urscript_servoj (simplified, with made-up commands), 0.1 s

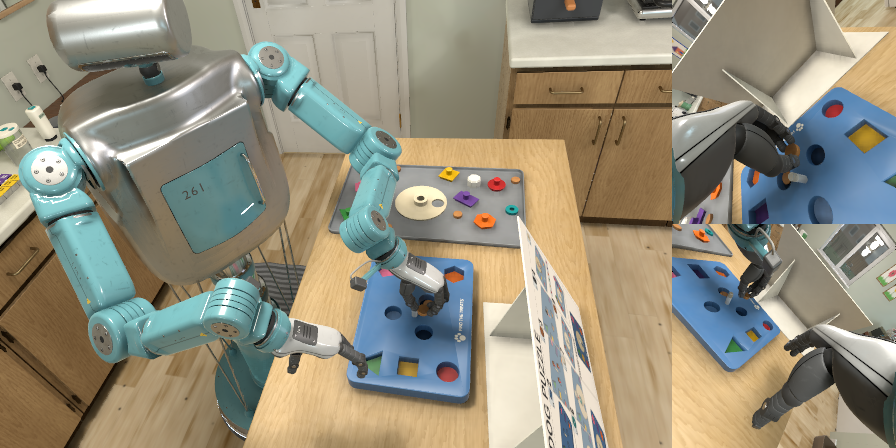R joints 47 13 -31 90 41 -84 -8, 542 -74 162, 0 0 -100, 70 71 0, 96, tips 15 -12 123, 21 106 124, 4 106 125. L joints 54 21 -59 89 15 -98 82, 551 166 98, -1 0 -100, -81 -58 0, 15, tips 15 -30 124, 24 -60 125, 6 -59 125. Torso joints 402. Base. Camera 931 -263 883, -60 41 -68, 66 74 -14
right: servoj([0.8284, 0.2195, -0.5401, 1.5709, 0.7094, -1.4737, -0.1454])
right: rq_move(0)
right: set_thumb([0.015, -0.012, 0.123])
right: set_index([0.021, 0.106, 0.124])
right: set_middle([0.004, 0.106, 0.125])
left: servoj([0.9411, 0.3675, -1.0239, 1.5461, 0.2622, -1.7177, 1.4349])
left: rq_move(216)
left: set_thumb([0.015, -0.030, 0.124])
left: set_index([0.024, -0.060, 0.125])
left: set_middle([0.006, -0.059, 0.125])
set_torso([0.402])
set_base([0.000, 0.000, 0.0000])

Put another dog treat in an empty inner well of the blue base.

right: servoj([0.8293, 0.2188, -0.5399, 1.5717, 0.7098, -1.4749, -0.1446])
left: servoj([0.9257, 0.3227, -1.0536, 1.4373, 0.2271, -1.6251, 1.4567])
left: rq_move(254)
left: set_thumb([0.016, -0.045, 0.120])
left: set_index([0.023, -0.055, 0.123])
left: set_middle([0.006, -0.053, 0.122])
set_base([0.000, 0.000, 0.0002])
